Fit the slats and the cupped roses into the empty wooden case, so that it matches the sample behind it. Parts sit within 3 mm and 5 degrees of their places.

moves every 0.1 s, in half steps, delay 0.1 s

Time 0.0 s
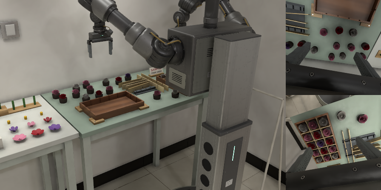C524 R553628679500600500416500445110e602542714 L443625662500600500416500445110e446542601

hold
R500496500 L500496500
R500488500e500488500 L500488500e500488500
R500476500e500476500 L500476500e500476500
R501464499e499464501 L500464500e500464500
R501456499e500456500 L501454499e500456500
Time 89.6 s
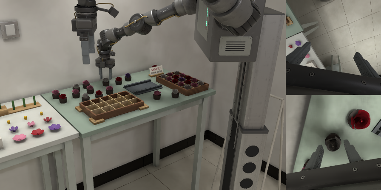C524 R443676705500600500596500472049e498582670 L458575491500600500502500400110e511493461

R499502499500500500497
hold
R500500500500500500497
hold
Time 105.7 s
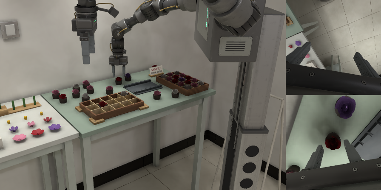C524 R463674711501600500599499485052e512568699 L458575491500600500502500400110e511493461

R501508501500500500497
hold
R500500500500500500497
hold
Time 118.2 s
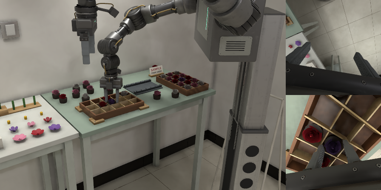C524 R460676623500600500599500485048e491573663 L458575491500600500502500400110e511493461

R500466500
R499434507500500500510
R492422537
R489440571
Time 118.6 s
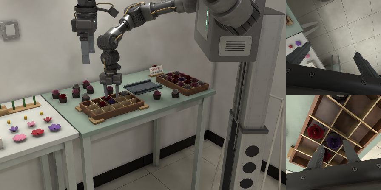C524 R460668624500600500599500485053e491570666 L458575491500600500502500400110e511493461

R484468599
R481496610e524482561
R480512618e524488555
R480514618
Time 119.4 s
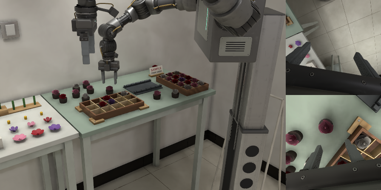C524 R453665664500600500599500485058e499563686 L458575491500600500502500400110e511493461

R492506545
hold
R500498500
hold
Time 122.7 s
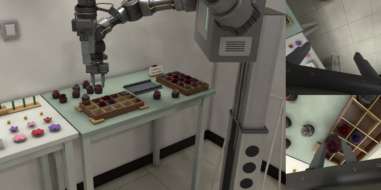C524 R442659630500600500599500485040e487561659 L458575491500600500502500400110e511493461

hold
hold
hold
hold
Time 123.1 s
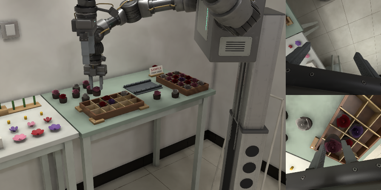C524 R441659626500600500599500485040e486562655 L458575491500600500502500400110e511493461

hold
R501522499
R503546500
R503566500
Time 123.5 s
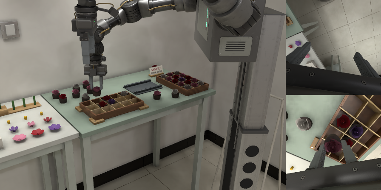C524 R441660626500600500599500485040e486563655 L458575491500600500502500400110e511493461

R501564501
R500556500
R501542499
R501524499
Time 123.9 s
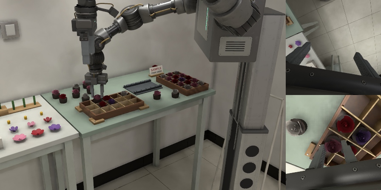C524 R441672626500600500599500485040e487571650 L458575491500600500502500400110e511493461

R501512499500500500508
hold
R500502500
hold
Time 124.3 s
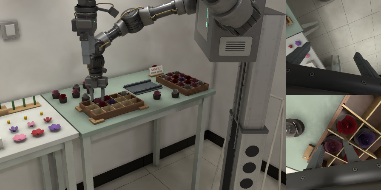C524 R441675625500600500599500485048e488573648 L458575491500600500502500400110e511493461

hold
hold
R501466501
R507434504500500500510
R534420514
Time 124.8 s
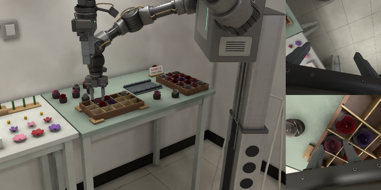C524 R441674625500600500599500485048e487573649 L458576491500600500502500400110e511493461

R568438528500500500500e516450606
R595464537
R608490544
R615506546
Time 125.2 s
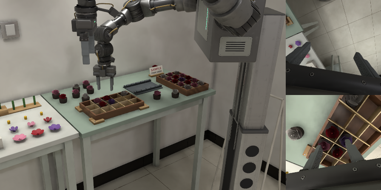C524 R454661630499600500599501485058e490563667 L458575491500600500502500400110e511493461

R613510544
R615510543
R613510542
R612508543e551506568
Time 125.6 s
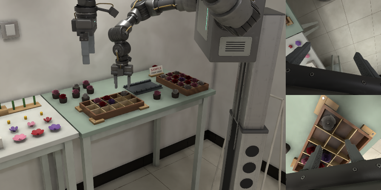C524 R476663639499600500599501485058e499565685 L458575491500600500502500400110e511493461

R612508543e553502566
R613508544e554504559
R613510544e558508558
R612510543e563510556
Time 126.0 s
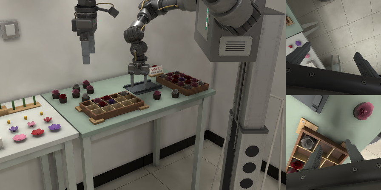C524 R498665647500600500599500485058e510566698 L458575491500600500502500400110e511493461

R611510542e564508555
R596508539
R575504529
R543502517
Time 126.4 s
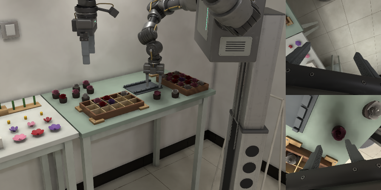C524 R518666655500600500599500485058e522568708 L458575491500600500502500400110e511493461

R516500504
hold
hold
hold
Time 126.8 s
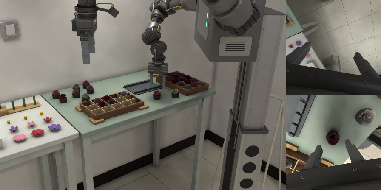C524 R522666656500600500599500485058e526568711 L458575491500600500502500400110e511493461

hold
R500524503500500500497
R499546501
R499556501
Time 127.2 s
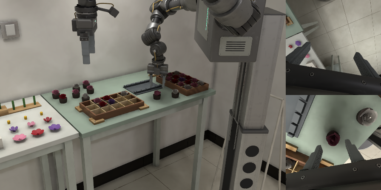C524 R522669656500600500599500485058e526568710 L458575491500600500502500400110e511493461

R497544500500500500497
R499528501
R500512500499500501497
hold
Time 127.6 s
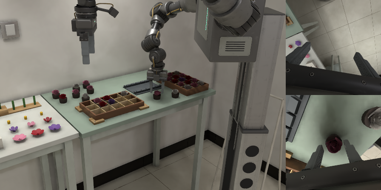C524 R521677656501600500599499485049e527574709 L458575491500600500502500400110e511493461

R501500499500500500497
hold
R499500499500500500497
hold
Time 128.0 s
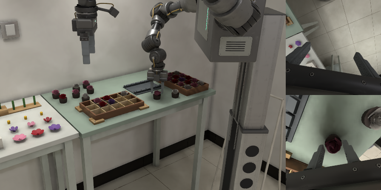C524 R522677656500600500599500485043e527574709 L458575491500600500502500400110e511493461

R500500500500500500497
hold
R501500501500500500497
R500482500
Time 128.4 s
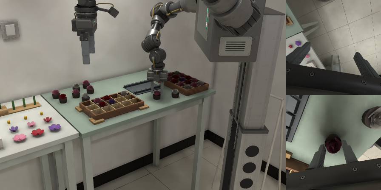C524 R521677656500600500599500485041e527574709 L458575491500600500502500400110e511493461

R500452500
R493422493
R484406485e467444496
R463416466e443452472
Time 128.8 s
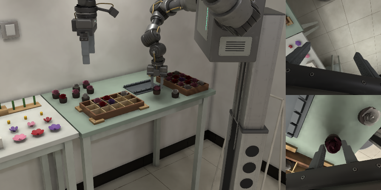C524 R521667655500600500599500485041e526570710 L458575491500600500502500400110e511493461

R439446445
R420478427
R413496423
R412504421
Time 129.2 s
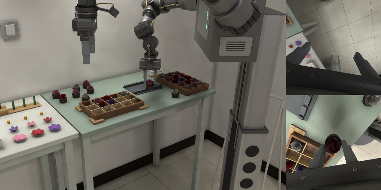C524 R509657645500600500599500485041e514564702 L458575491500600500502500400110e511493461

R413504423501500501500
R415504424
R416504423e446500416
R423504430e454494424
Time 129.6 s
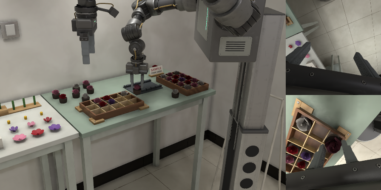C524 R492658630500600500599500485041e500565686 L458575491500600500502500400110e511493461

R433502440e464496434
R454502461
hold
R497500497
